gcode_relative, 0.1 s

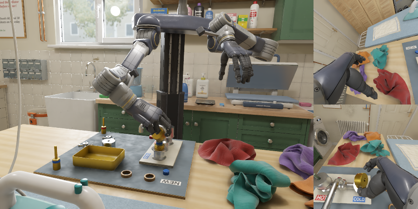R 541 -284 131, -38 39 -84, 72 69 0, 60, tips 15 10 124, 24 84 126, 7 84 125, -10 41 66, -21 39 60. L 547 -17 309, 0 0 -100, -100 0 0, 96, tips 15 12 123, 21 -106 124, 4 -106 125, -13 -107 122, -28 -104 102. Base. Camera 1223 -492 352, -94 28 -18, 28 96 3

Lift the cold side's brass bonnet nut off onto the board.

T1 G91 G1 X-1.1 Y0.7 Z-3.5 A0.0 B0.0 C0.0 S47.9
T1 M100 (index) 0.0 -0.9 0.0
